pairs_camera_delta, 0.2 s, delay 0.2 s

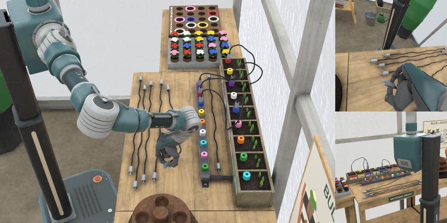R 1 193 1449, 10 92 37, -71 -19 68, 3, tips 18 33 107, 19 56 108, 7 45 63, -10 42 56, -22 42 51. Base. Camera 1192, -3 -74 -67

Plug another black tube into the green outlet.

position x=+4 y=-15 z=-12 rotation rx=-2.3 ry=+26.9 rz=+5.1 grip=-3 thumb thumb_x=+1 thumb_y=+17 thumb_z=-11 index index_x=+4 index_y=-20 index_z=-13 middle middle_x=+0 middle_y=+0 middle_z=+0 ring ring_x=+0 ring_y=+1 ring_z=-1 little little_x=+1 little_y=+0 little_z=+0 | base forward=+0 left=+0 turn_left=+0.0
